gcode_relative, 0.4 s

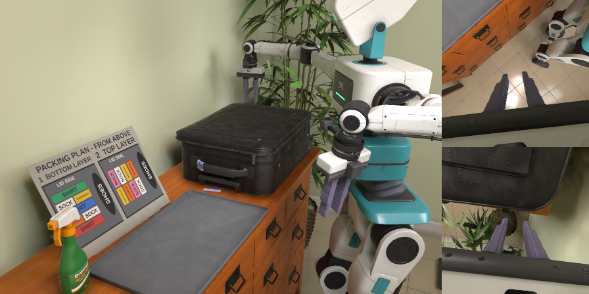R 377 -719 206, -5 -7 -100, 89 -45 -1, 35. L 247 350 189, 7 -20 -98, -85 -53 5, 32. Base. Camera 513 1252 687, 1 -94 -35, -100 -1 0

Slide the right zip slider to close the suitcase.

T1 G91 G1 X1.8 Y-1.6 Z-43.4 A6.0 B-3.2 C0.0 S35.0
